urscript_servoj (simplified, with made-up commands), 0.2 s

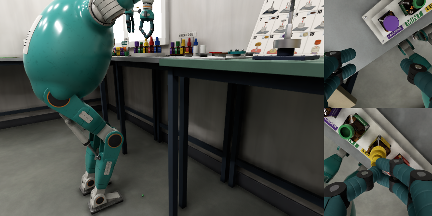R joints 146 49 -91 105 125 -82 127, 399 -7 986, -9 2 -100, 70 -71 -8, 0, tips 0 -3 144, 12 5 146, -12 4 145. L joints 133 78 -67 121 -58 101 -51, 379 170 1037, 0 0 -100, -64 -77 0, 60, tips 0 40 146, 12 -37 147, -12 -38 147. Torso joints 370. Base. Camera -270 -1100 883, 56 78 -28, 81 -58 -2
right: servoj([2.5459, 0.8611, -1.5882, 1.8384, 2.1863, -1.4299, 2.2144])
right: rq_move(255)
right: set_thumb([0.000, -0.003, 0.144])
right: set_index([0.012, 0.005, 0.146])
right: set_middle([-0.012, 0.004, 0.145])
left: servoj([2.3218, 1.3534, -1.1779, 2.1199, -1.0152, 1.7584, -0.8973])
left: rq_move(133)
left: set_thumb([0.000, 0.040, 0.146])
left: set_index([0.012, -0.037, 0.147])
left: set_middle([-0.012, -0.038, 0.147])
set_torso([0.370])
set_base([0.000, 0.000, 0.0000])

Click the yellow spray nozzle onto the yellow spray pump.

right: servoj([2.4867, 0.8467, -1.5616, 1.7864, 2.2049, -1.4765, 2.0416])
right: set_thumb([0.000, 0.005, 0.141])
right: set_index([0.012, -0.003, 0.143])
right: set_middle([-0.012, -0.001, 0.143])
left: servoj([2.3215, 1.3522, -1.1785, 2.1166, -1.0161, 1.7593, -0.8995])
left: set_thumb([0.000, 0.039, 0.146])
left: set_index([0.012, -0.038, 0.147])
